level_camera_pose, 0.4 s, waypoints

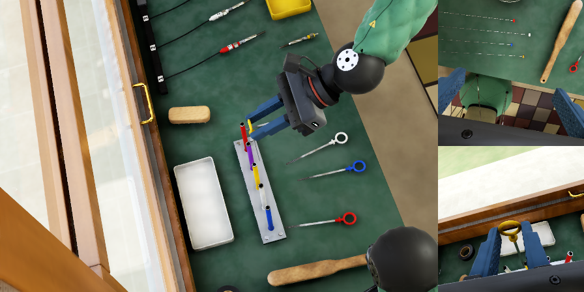R -67 1029 552, -85 48 -21, -22 4 98, 27. L 127 1008 227, 0 100 0, -24 0 97, 110. Camera 1311, -12 89 45, 99 13 0
R483757388415548479478504598027 L532752307500600500476500597110

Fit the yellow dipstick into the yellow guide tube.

R483758388414546478476501597000
